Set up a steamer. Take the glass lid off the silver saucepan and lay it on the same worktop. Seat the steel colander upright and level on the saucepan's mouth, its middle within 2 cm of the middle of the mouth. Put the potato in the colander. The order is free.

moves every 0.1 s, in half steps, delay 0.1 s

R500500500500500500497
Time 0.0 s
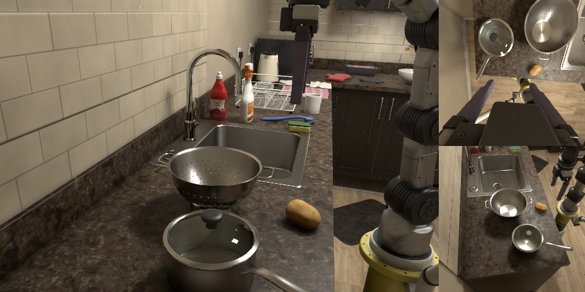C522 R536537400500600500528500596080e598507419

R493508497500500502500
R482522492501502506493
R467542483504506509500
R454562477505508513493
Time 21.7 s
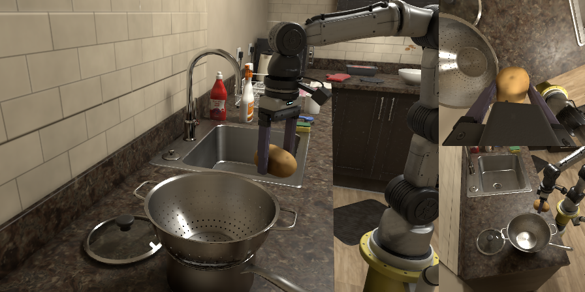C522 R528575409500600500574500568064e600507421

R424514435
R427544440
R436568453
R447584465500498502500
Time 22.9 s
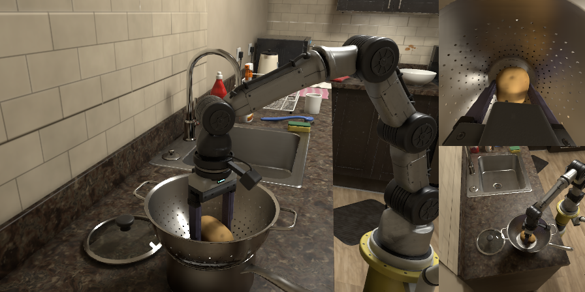C522 R500605387500600500573500569064e566521408

hold
R500500502500500500516
hold
hold
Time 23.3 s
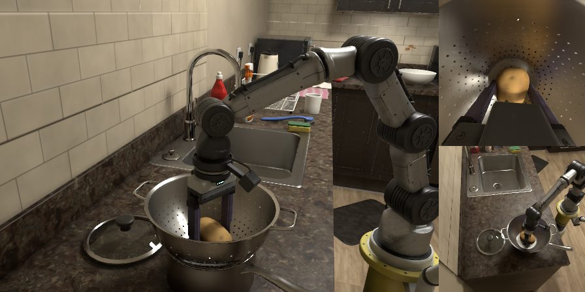C522 R499606387500600500572500569065e565521408

hold
R500498500
R500482500
R500462500
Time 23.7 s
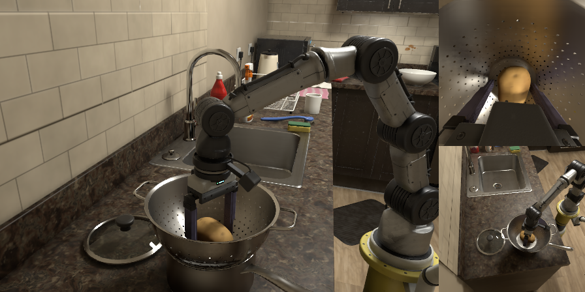C522 R499605387500600500573500569080e565521408

R500436498
R500416500
R500404500
R502400502
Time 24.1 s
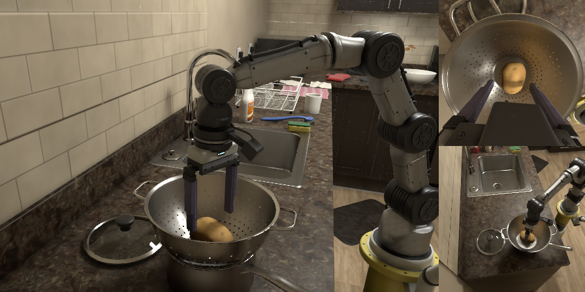C522 R499590387499600500573500569080e568519409

R511398502
R522404505
R544424513
R560448520
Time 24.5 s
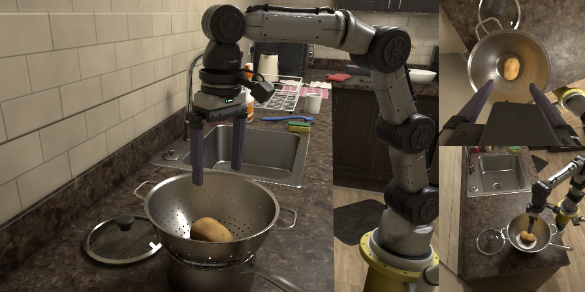C522 R502570387500600500573500569080e571517409

R555470518
R540486514
R520496506
hold
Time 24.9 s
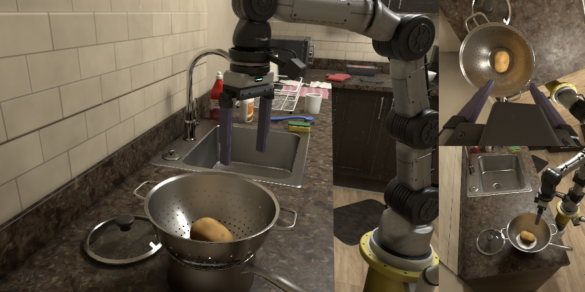C522 R513562391499600500573500569080e582512413

R500500500
hold
R500500500
hold
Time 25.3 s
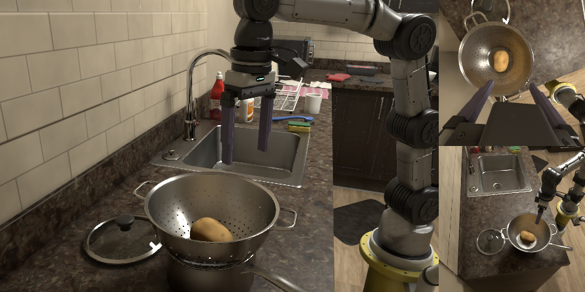C522 R513562391500600500573500569080e582511413

hold
hold
hold
hold
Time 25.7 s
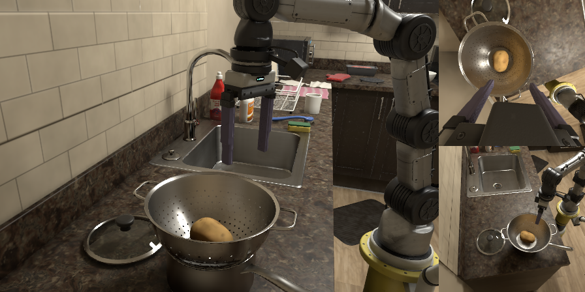C522 R513562391500600500573500569080e582511413

done
